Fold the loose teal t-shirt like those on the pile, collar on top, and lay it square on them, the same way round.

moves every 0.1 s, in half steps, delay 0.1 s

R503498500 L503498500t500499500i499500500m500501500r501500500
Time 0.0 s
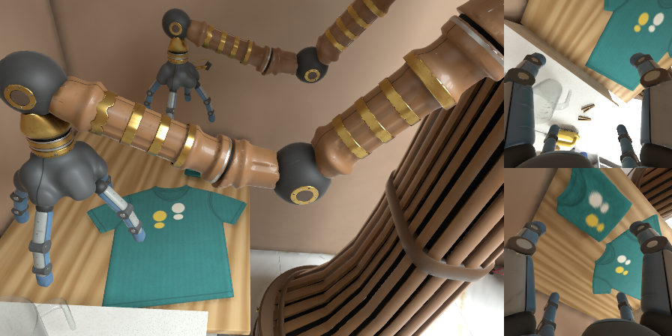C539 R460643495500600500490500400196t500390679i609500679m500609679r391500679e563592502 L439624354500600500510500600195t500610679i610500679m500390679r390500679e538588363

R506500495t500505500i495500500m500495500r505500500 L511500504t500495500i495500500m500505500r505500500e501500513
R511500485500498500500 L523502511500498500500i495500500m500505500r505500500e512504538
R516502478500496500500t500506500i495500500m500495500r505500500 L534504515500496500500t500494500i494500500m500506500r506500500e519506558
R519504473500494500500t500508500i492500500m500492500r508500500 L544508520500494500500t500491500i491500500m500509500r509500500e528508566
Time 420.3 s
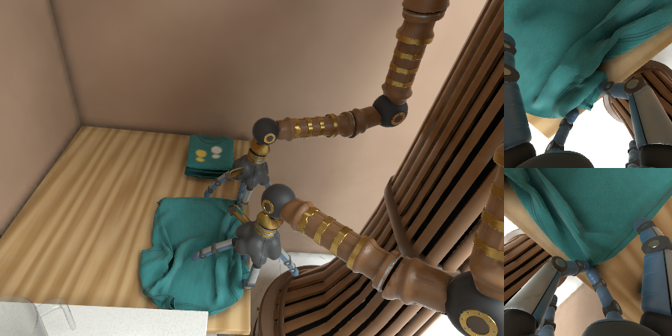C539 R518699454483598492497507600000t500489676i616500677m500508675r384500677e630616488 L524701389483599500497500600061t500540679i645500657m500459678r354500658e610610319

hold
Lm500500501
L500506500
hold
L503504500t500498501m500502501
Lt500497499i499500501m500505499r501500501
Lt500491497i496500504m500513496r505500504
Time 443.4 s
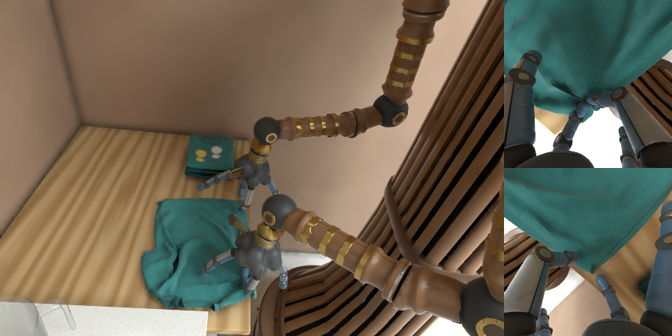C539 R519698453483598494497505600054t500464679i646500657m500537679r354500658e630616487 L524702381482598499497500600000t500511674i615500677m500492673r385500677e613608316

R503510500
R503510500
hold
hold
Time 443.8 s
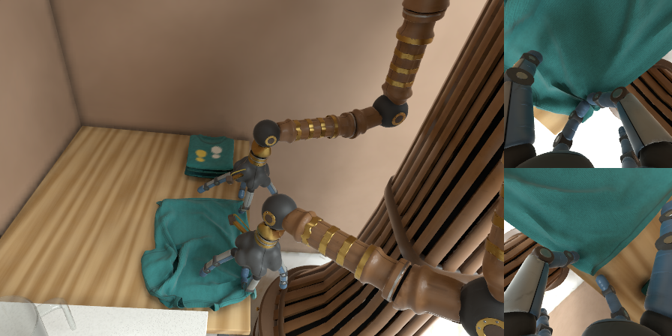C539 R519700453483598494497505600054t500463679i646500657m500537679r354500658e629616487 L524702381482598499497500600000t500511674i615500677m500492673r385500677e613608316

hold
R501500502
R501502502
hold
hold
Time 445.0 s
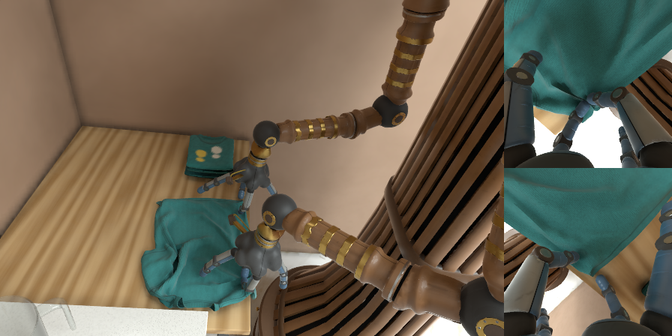C539 R519700453483598495497505600054t500464679i646500657m500536679r354500658e629616487 L524702381482598499497500600000t500511674i615500677m500492673r385500677e613608316

R503502497t500511495i493500506m500484493r507500506
R503500497t500508497i489500509m500488495r508500506
R502500499t500508497i493500505m500489496r508500506
R502500499i495500503r508500506
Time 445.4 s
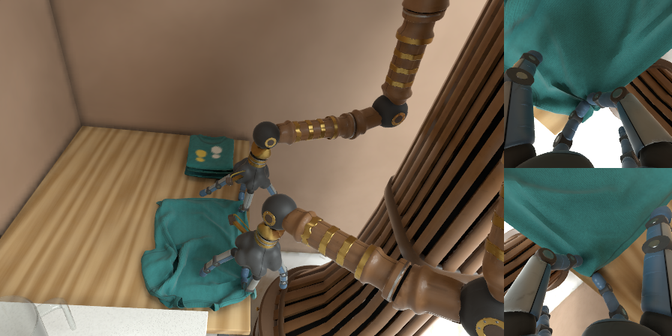C539 R519701453483598494497505600029t500474675i634500668m500522673r362500664e629616487 L524702381482598499497500600000t500511674i615500677m500492673r385500677e613608316

R502500499t500505499i498500501m500495499r508500505
R500502497t500504499i501500499m500496499r508500505
R500504497t500504499r508500505
R502504499t500504499i504500497m500497499r508500505
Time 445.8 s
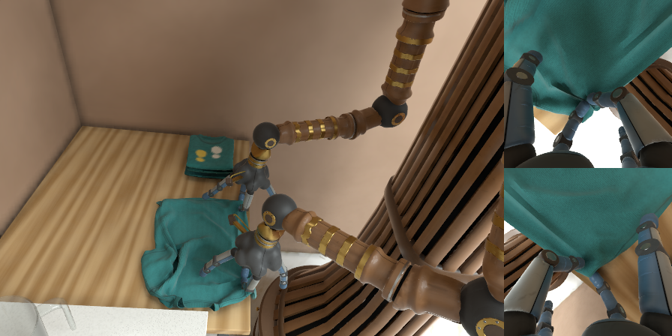C539 R519701452483598494497505600017t500479674i625500674m500516671r372500671e629616487 L524702381482598499497500600000t500511674i615500677m500492673r385500677e613608316

R502502499t500504499m500497500r509500505
R502502499i505500497
R502500499t500504499m500497500
R502500499r503500501
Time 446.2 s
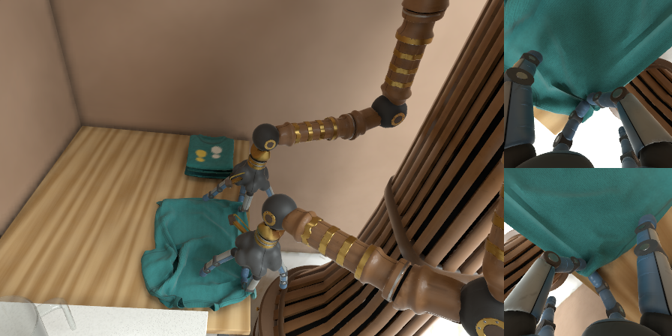C539 R519702452483598494497505600011t500482673i625500674m500513671r381500676e628616487 L524702381482598499497500600000t500511674i615500677m500492673r385500677e613608316

R502502499t500504499m500497499r503500501
R502504499t500504499m500497499
R502502499
Rt500503500m500498500
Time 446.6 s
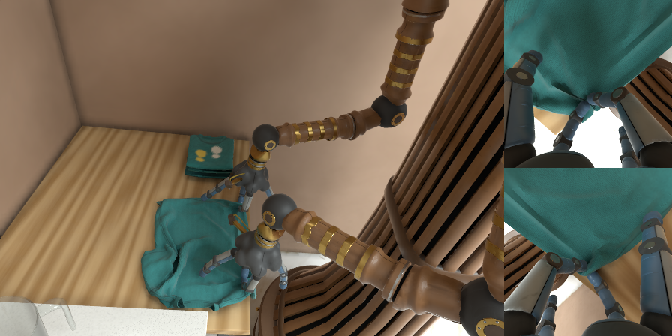C539 R518702451483598494497506600005t500486673i629500671m500510670r384500677e628616487 L524702381482598500497500600000t500511674i615500677m500492673r385500677e613608316

R500504500m500498500
Rt500503499m500497499
Rt500503500m500496499
hold
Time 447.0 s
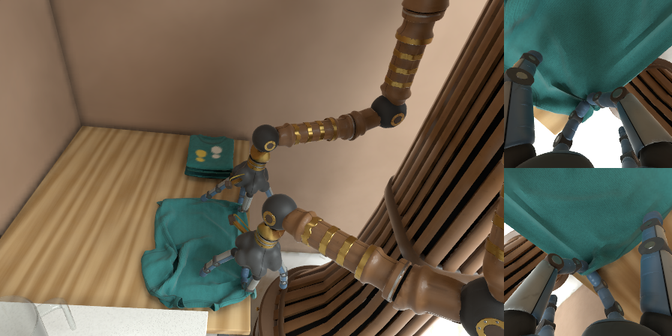C539 R518702450483598494497506600002t500488673i629500671m500509672r384500677e628616486 L524702381482598500497500600000t500511674i615500677m500492673r385500677e613608316

Rt500503499
R503504503t500504499m500495498
hold
hold
Rt500504498m500494497
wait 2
R501500502 L502496499
R501494502 L500490500
R500488500t500505498 L498486501t500496498m500507496
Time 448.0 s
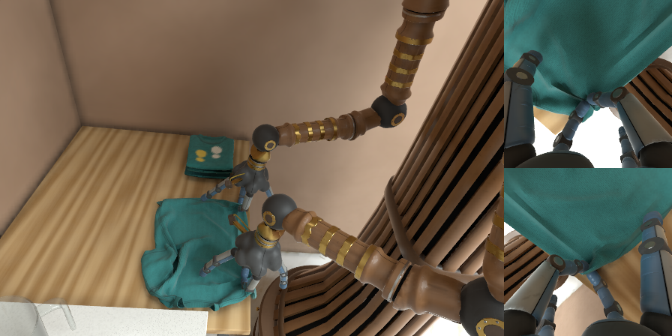C539 R518702450483598494497506600002t500488674i629500671m500509673r384500677e628616486 L524701381482598499497500600000t500512674i615500677m500492673r385500677e613608316

R498484501 L498482501500500497500
R498484501502502499500m500493496 L497482503m500507496
R497484500t500505497 L497482503
R494484500m500492496 L494482502t500495498
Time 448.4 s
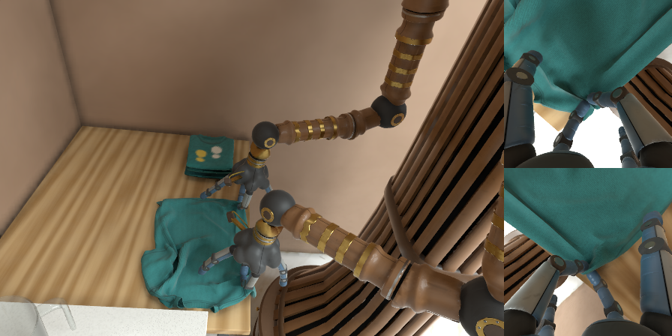C539 R518699450484599495498505600002t500488675i629500671m500509673r384500677e628616486 L523698381483599500497500600000t500512674i615500677m500492673r385500677e613608316

R493484501 L491482502499500498500m500508496
R490484501502500499500t500506497 L490484504500500497500e488504508
R490486501 L489486502500500497500t500495497e487504506
R487488501500500497500 L484486500500500497500t500494497m500509495
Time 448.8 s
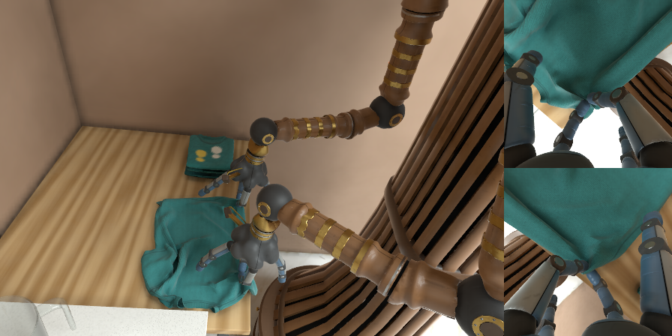C539 R516695450484599495498504600001t500488675i629500671m500509673r384500677e625617485 L521694382485599500498500600000t500512675i615500677m500492674r385500677e611609318

R484488500499500496500m500492495 L480484499500498497500
R480488499500498494500 L477486499499498496500
R477488499 L475488498499500496500t500493496
R477492501500500497500 L473490500m500510494
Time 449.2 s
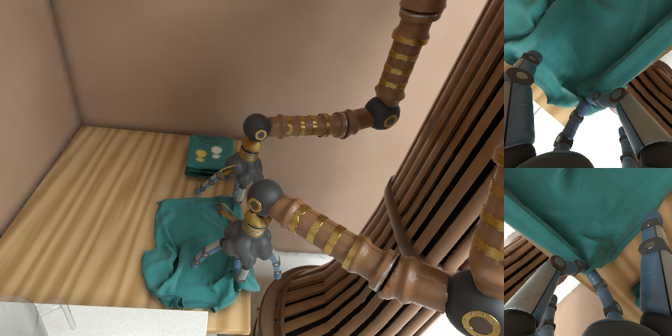C539 R512693450487599495497504600001t500488675i629500671m500509674r384500677e620617483 L516692381488599499497500600000t500512676i615500677m500492674r385500677e608611323

R477494501500500497500 L473492500500500497500
R479498500502500496500 L475498498499500496500
R477500499502500496500 L474502501499500496500e477510528
R477504501502500496500 L474504501
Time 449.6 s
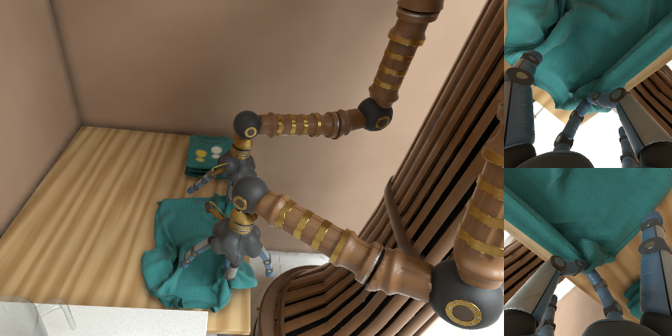C539 R507692450490599496497504600001t500488675i629500671m500509674r384500677e613618480 L510691381491600500497500600000t500512676i615500677m500493674r385500677e605613329

R476504500502500496500 L476506500500500497500
R480506499502500496500 L476508500499500496500
R482506500500500497500m500491495 L479508500
R483508502500500497500 L482508500499500498500
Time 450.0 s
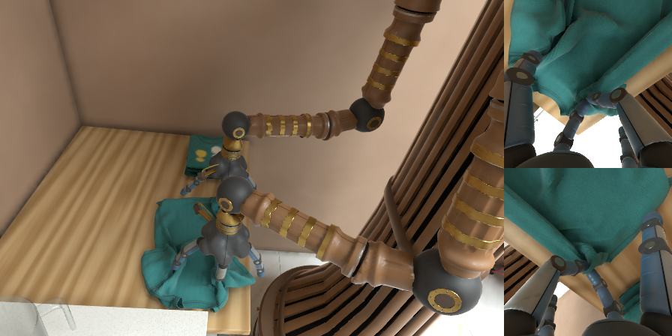C539 R502694450494600497497503600001t500488675i629500671m500509674r384500677e606617478 L504693381494600499497500600000t500512676i615500677m500493674r385500677e601615336

R484508500 L484508500500500497500
R489508499502500499500 L487508501
R490508501t500507496 L489508499
R490508501 L490508498
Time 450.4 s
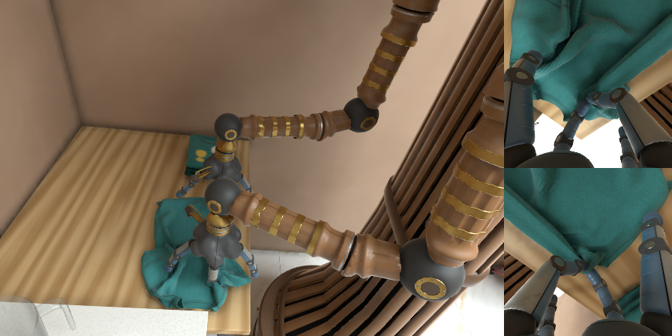C539 R498696450495600497497503600001t500488675i629500671m500509674r384500677e602617476 L500695381496600500497500600000t500512676i615500677m500493674r385500677e599616341

R493510501 L492508499500500500500
R494508500499500498500 L493508501
R496506501 L496508501
L498504501
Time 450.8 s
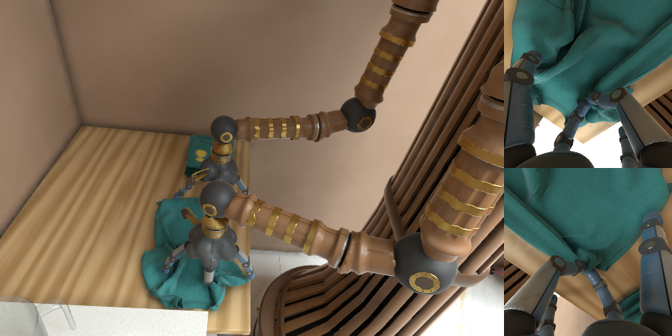C539 R496698450496600497497503600001t500488675i629500671m500509674r384500677e600617476 L498697381496600500497500600000t500512676i615500677m500493674r385500677e598616344

R500500500
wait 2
Li501500500m500509494
L500496500t500498498i508500496m500503497r492500496
Lt500508501i517500491m500490502r480500489
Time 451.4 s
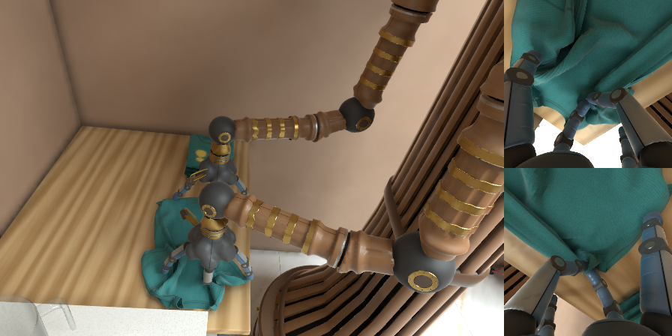C539 R496698450496600497497503600001t500488675i629500671m500509674r384500677e599617476 L498697381496600500497500600000t500512676i616500677m500493674r384500677e598616344

L503496500t500514503i526500484m500482505r480500488
L503496500t500514504i519500487m500481506r484500489
Li514500489m500488503r486500489
L501496502m500495501r490500493
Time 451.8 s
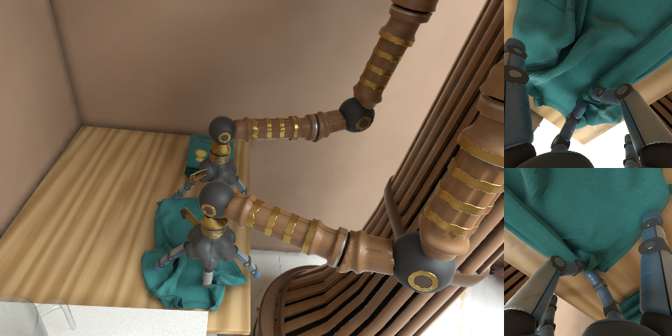C539 R496698450496600497497503600001t500488675i629500671m500509674r384500677e599617476 L498697381496600500497500600030t500525679i640500662m500476678r363500664e598616344

hold
L501496502r498500498
L503496500
L503496500r499500499
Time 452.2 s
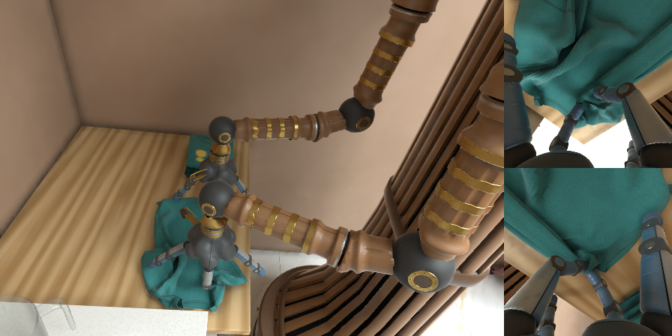C539 R496698450496600497497503600001t500488675i629500671m500509674r384500677e599617476 L498696381496600500497500600034t500527679i646500658m500474679r355500658e598616344

L503496500
L503490500500502497500
L503484500499506498500m500499500
L504480502500508500500
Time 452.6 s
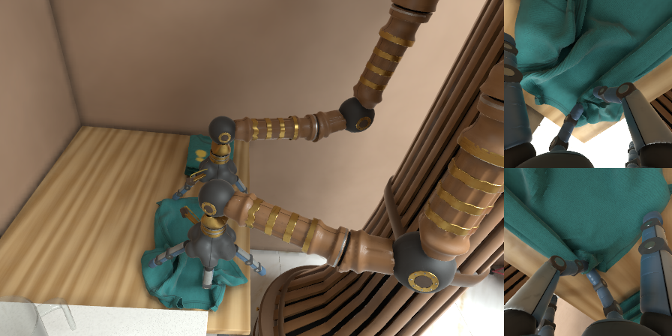C539 R496698450496600497497503600001t500488675i629500671m500509674r384500677e599617476 L498695381497600500498500600034t500527679i646500658m500473679r354500657e598616344

L506478500500508500500t500501499m500499500
L507476499500510500500
L508476501500510500500t500501500m500499500e498498489
L510478502500510500500
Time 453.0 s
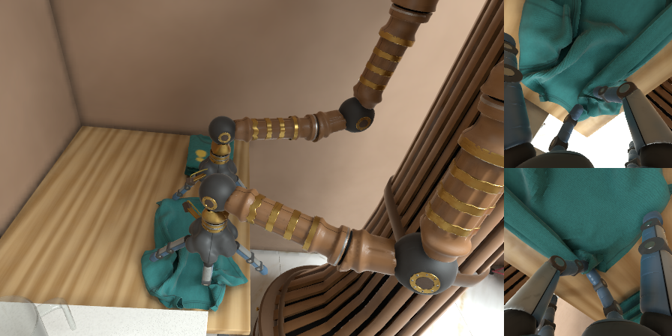C539 R496698450496600497497503600001t500488675i629500671m500509674r384500677e599617476 L499690381496600500506500600036t500528678i646500658m500473679r354500657e598616341

L510482502499512498500t500501500m500499500
L511488501499516498500m500499500
L513494502500520500500t500501500m500499500
L515498502498526501500m500499500
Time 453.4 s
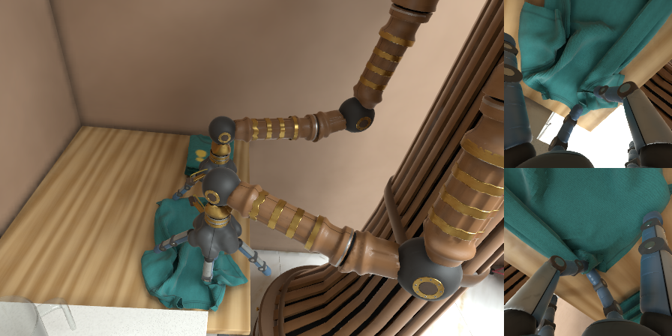C539 R496698450496600497497503600001t500488675i629500671m500509674r384500677e599617476 L501687381497600500516501599038t500529679i646500658m500472679r354500657e599616338

L517498504498530501500t500501500m500499500
L520500504498532501500m500499500
L522500507498532501500e499492466
L524502506498532501500
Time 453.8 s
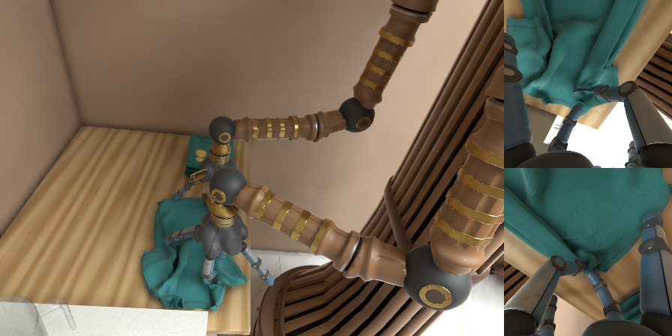C539 R496698450496600497497503600001t500488675i629500671m500509674r384500677e599617476 L504687382496600499539502592039t500530679i646500658m500471679r354500657e599614332

L524502506501532502500t500501500m500499500
L525504507501530502500
L526504509498530501500
L526506509498528501500
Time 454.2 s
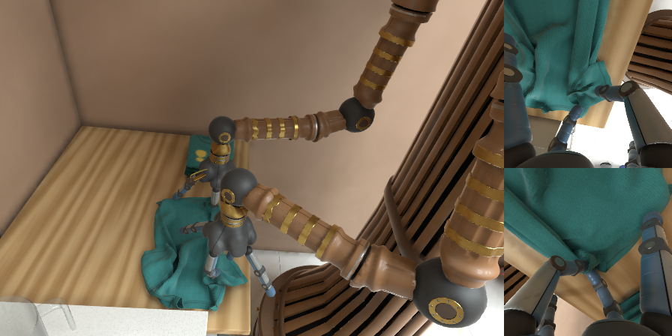C539 R496698450496600497497503600001t500488675i629500671m500509674r384500677e599617476 L509688383494600500559504580041t500531679i646500658m500470679r354500657e600612325

L525506510498526501500t500501500m500499500
L524506509500524500500e496490474
L522506507500522500500e495490476
L521508506500518500500e496492480
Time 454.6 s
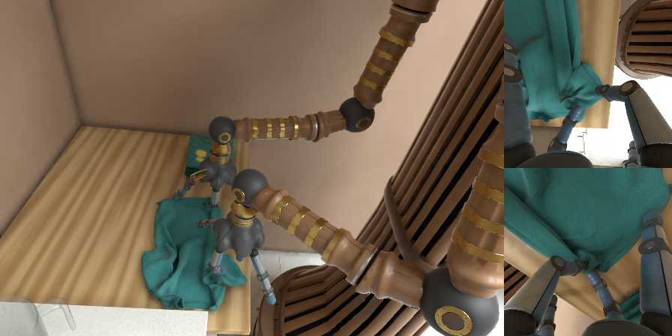C539 R496698450496600497497503600001t500488675i629500671m500509674r384500677e599617476 L514689385493600500574505567043t500532679i646500658m500469679r354500657e600610319

L519506507500514500500
L512504505500510500500
L505500503
hold
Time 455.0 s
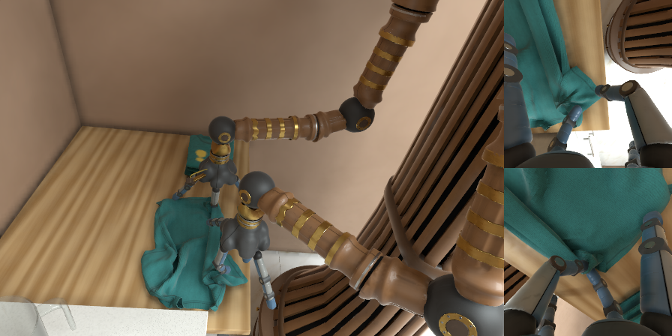C539 R496698450496600497497503600001t500488675i629500671m500509674r384500677e599617476 L517691386493600501580505560043t500532679i646500658m500469679r354500657e599609317

hold
L501504502501498502500
L501508502501500504500m500499500
L503510500501500504500
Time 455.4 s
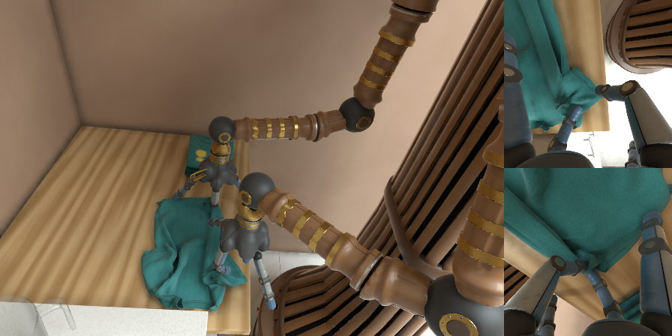C539 R496698450496600497497503600001t500488675i629500671m500509674r384500677e599617476 L517692386492600501580506560043t500532679i646500658m500469679r354500657e600609316

L503512500501500504500
L503516500501500504500
L503516500502500506500
L503516500502500506500
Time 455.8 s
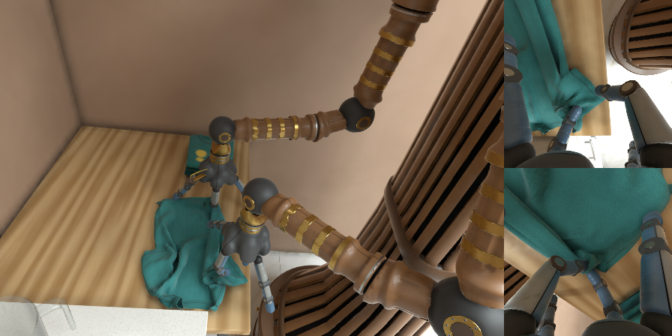C539 R496698450496600497497503600001t500488675i629500671m500509674r384500677e599617476 L517695386489599502580508560044t500532679i646500658m500468679r354500657e601608315

L503516500502500506500t500501500
L503516503
L501514502501500504500
L501512502
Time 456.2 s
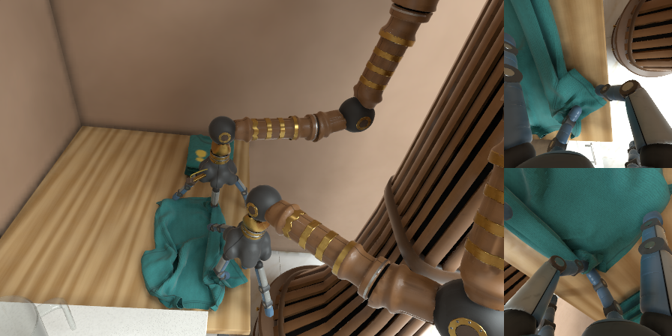C539 R496698450496600497497503600001t500488675i629500671m500509674r384500677e599617476 L517699386485599504579509560045t500532679i646500658m500468679r354500657e602608314

L504508502503500503500
L503504503
Le496498495
hold
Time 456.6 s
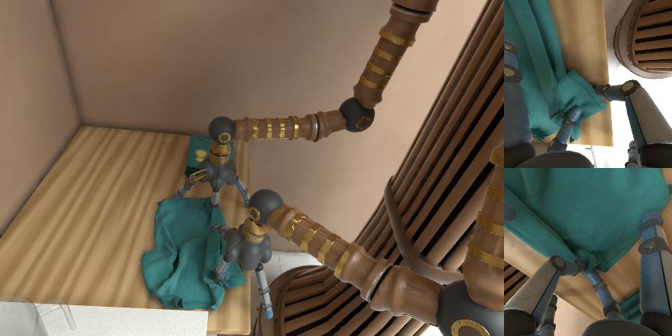C539 R496698450496600497497503600001t500488675i629500671m500509674r384500677e599617476 L517700386484599505579510560044t500532678i646500658m500468679r354500657e602608313

Lt500501501
hold
hold
L501502502
hold
Lt500502501
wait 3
Lt500501501
Lt500497499i499500501m500505498r502500502
Lt500493497i493500506m500511495r507500506
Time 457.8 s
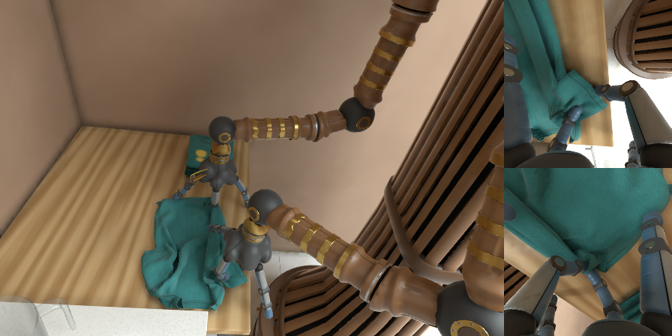C539 R496698450496600497497503600001t500488675i629500671m500509674r384500677e599617476 L517700386485599505579509560043t500531679i646500658m500469678r354500657e602607313

Lt500489495m500516493r507500506
Lt500489495i492500506m500515493r508500506
L503500500i492500506r508500506
L503502500t500496499i492500506m500506498r508500506
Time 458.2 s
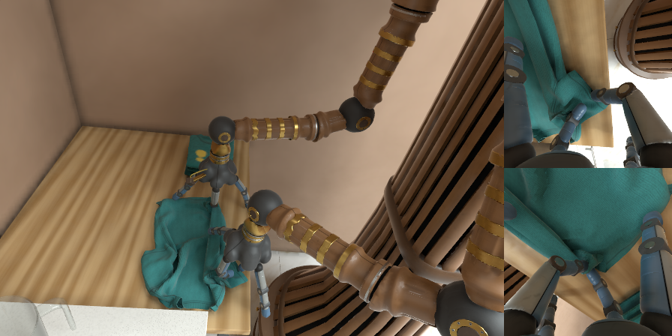C539 R496698450496600497497503600001t500488675i629500671m500509674r384500677e599617476 L517701386484599505579510560014t500519673i636500665m500486671r363500665e602608313

Lt500498500i492500505r508500505
Lt500501502i492500505m500498503r508500505
L501500502t500510505i514500489m500486508r486500489
Lt500505503i514500490m500493505r486500490
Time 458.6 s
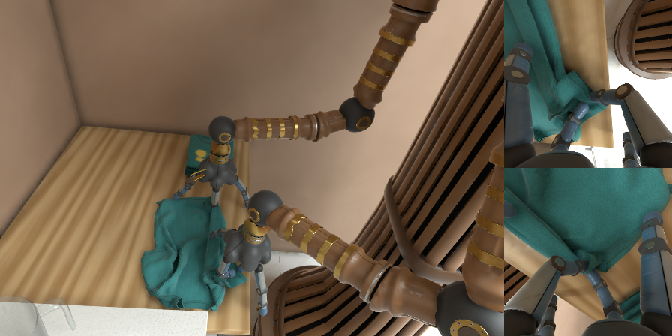C539 R496698450496600497497503600001t500488675i629500671m500509674r384500677e599617476 L517701386484599505579510560017t500520675i631500669m500484674r369500669e602608313

L501500502t500503504i515500488m500492505r485500489
L501502502t500500501i505500496m500501500r496500496
Lt500496499i496500504m500509496r505500504
Lt500491496i492500506m500517491r508500506
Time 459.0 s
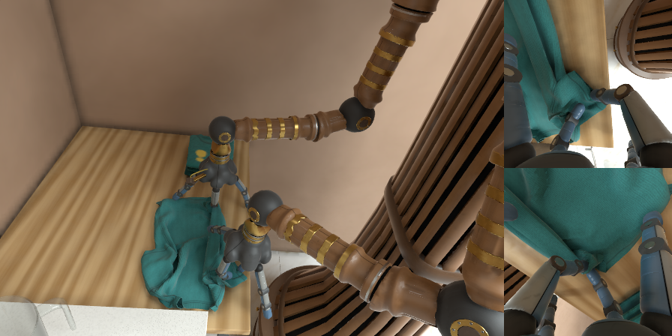C539 R496698450496600497497503600001t500488675i629500671m500509674r384500677e599617476 L517701386484599505579509560019t500520676i644500659m500480676r357500660e602608313

Li492500506r508500506
Li492500506m500508496r508500506
Lt500497499i492500505m500503499r508500505
L501500502i492500505r508500505
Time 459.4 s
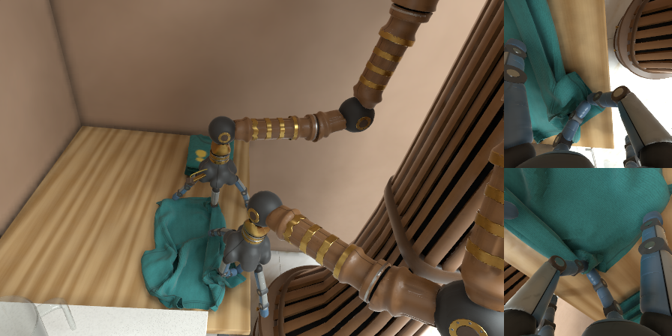C539 R496698450496600497497503600001t500488675i629500671m500509674r384500677e599617476 L517701386484599505579510560000t500512673i633500668m500494670r367500668e602608313

L501502502t500499500i492500505m500501501r508500505
L501504502t500501501i492500505m500498502r508500505
Lt500502502i491500505m500496504r509500505
L501502502t500503503i492500504m500494504r509500504
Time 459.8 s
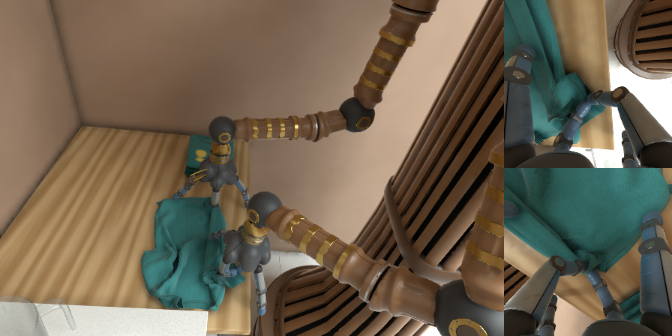C539 R496698450496600497497503600001t500488675i629500671m500509674r384500677e599617476 L517702386484599505579510560000t500511673i623500674m500492672r377500674e602608314

Lt500504504i496500502m500494505r503500502
Lt500504503i502500499r498500499
Lt500505503i509500495m500496503r491500495
Lt500507505i526500482m500495504r474500482
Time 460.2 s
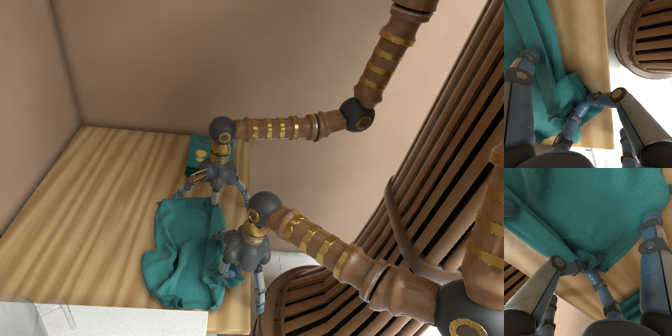C539 R496698450496600497497503600001t500488675i629500671m500509674r384500677e599617476 L517702386484599505579510560002t500510674i622500674m500489675r378500674e602608314

Lt500504503i522500485m500499501r478500485
Lt500499500i508500494m500506496r491500495
Lt500495498i493500505m500511493r507500505
L503502500i492500506r508500506
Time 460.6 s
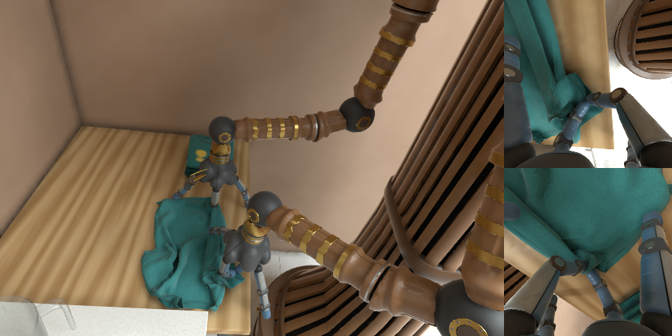C539 R496698450496600497497503600001t500488675i629500671m500509674r384500677e599617476 L517702386484599505579510560000t500509673i638500664m500492673r360500663e602608314

Li492500505m500508495r508500506
L500502500i492500505r502500501
Lt500497498i492500505m500507496
Li492500504r499500499
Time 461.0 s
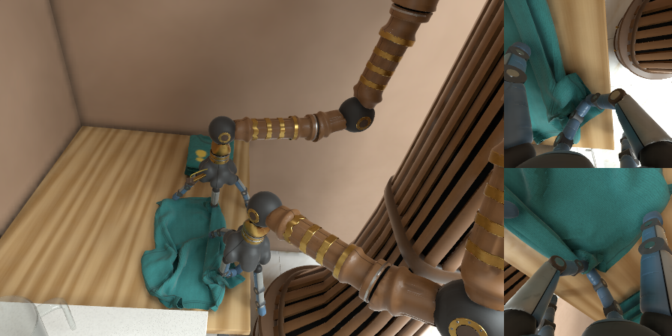C539 R496698450496600497497503600001t500488675i629500671m500509674r384500677e599617476 L517702386484599505579510560000t500508674i628500670m500494672r374500673e602608314

Li492500504
Li493500504
L503504500r496500497
Li496500503
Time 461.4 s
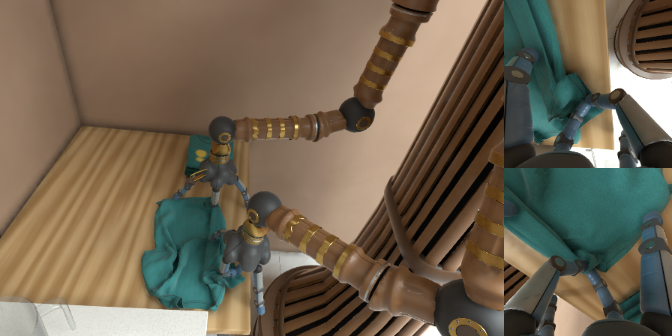C539 R496698450496600497497503600001t500488675i629500671m500509674r384500677e599617476 L517702386484599505579510560000t500508673i620500675m500494673r376500674e602608314

L503502500i496500502
hold
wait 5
L501494502
L500490500
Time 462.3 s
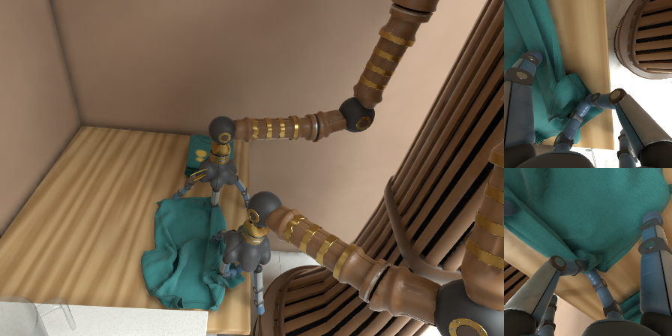C539 R496698450496600497497503600001t500488675i629500671m500509674r384500677e599617476 L517702386484599505579510560000t500508674i616500677m500493673r377500675e602608314

L500486500
L498482501t500499500i499500501m500502499r494500496
L497478500t500502502m500497502
L496478501t500501501i499500500m500500501
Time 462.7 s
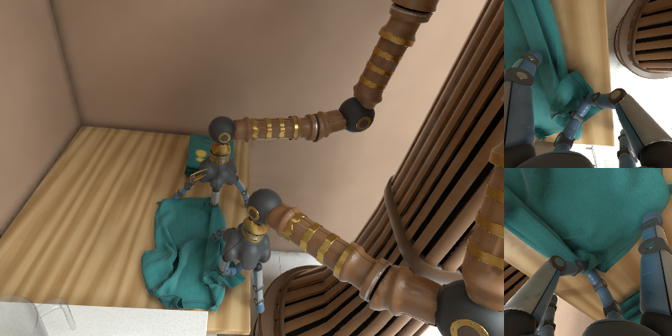C539 R496698450496600497497503600001t500488675i629500671m500509674r384500677e599617476 L516699386484599505579510560000t500509675i616500677m500493673r377500675e602608314

L501500502t500505504i530500480m500493506r477500483
Lt500501503i531500480m500496505
Lt500499502m500499503
Lt500496501m500504501
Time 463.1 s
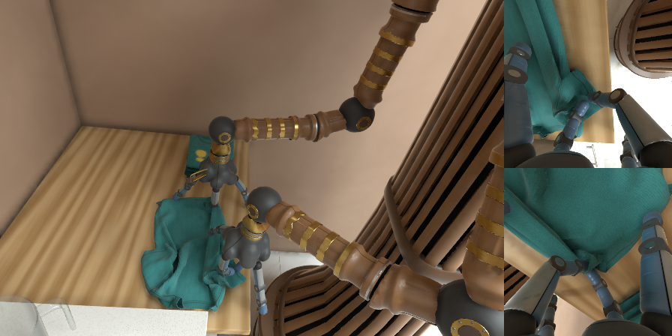C539 R496698450496600497497503600001t500488675i629500671m500509674r384500677e599617476 L516698386484599505579510560006t500513679i642500661m500487679r358500662e603608314

Lt500495500m500505500
Lt500499500m500501500
L503496500500496500500t500504500m500497500
L503492500500490500500t500501500m500500499
